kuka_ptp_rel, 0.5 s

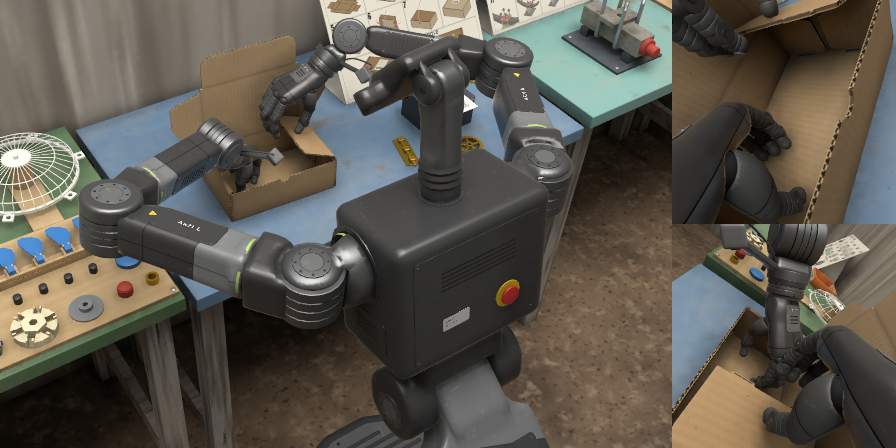R joints 100 34 -84 85 121 -56 -43, 545 -25 123, 1 22 -98, 7 97 22, 36, tips 15 21 124, 21 72 126, 4 72 125, -12 73 121, -28 75 109. L joints 104 39 -104 103 75 -43 26, 540 72 17, 0 0 -100, -69 72 0, 43, tips 15 -17 124, 21 -75 125, 4 -75 125, -12 -77 122, -27 -79 109. Torso joints 171. Base. Camera -655 684 1211, 59 -41 -69, -55 -84 3

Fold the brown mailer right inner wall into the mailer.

R: PTP_REL {A1 -0.42, A2 0.04, A3 0.27, A4 -0.02, A5 -0.46, A6 -0.19, A7 -0.07}
R: GRIP(34.2)
R: SET_thumb({thumb_x 0.0, thumb_y 0.9, thumb_z -0.5})
L: PTP_REL {A1 -0.10, A2 -0.05, A3 -0.05, A4 -0.05, A5 -0.09, A6 0.05, A7 0.05}
L: GRIP(28.0)
